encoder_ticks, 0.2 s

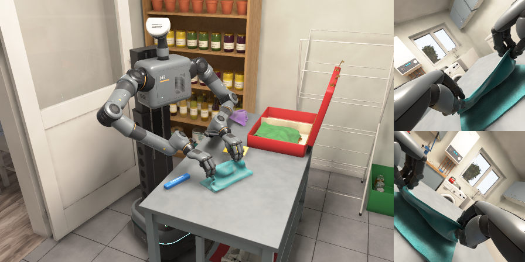R joints 55 66 -97 112 -23 -49 115, 573 -130 868, 43 7 -90, 88 17 44, 0, tips 17 45 121, 25 59 125, 6 58 124, -13 52 121. L joints 20 39 -59 109 -24 -57 78, 563 53 869, 43 -7 -90, -89 11 -44, 0, tips 16 -41 124, 24 -57 125, 6 -51 125, -13 -47 121. Torso joints 673. Base. Camera 1565 -1035 1748, -69 58 -44, 65 76 -2
2669,2798,947,3323,1786,1489,3361,0,17,45,121,25,59,125,6,58,124,-13,52,121,2281,2487,1380,3287,1778,1404,2940,0,16,-41,124,24,-57,125,6,-51,125,-13,-47,121,673,0,0,2048

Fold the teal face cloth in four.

2629,2787,953,3305,1712,1476,3401,0,20,65,110,24,41,118,6,49,120,-13,53,121,2245,2479,1374,3266,1692,1428,2987,0,21,-72,108,22,-38,116,6,-41,119,-13,-48,121,673,0,0,2048
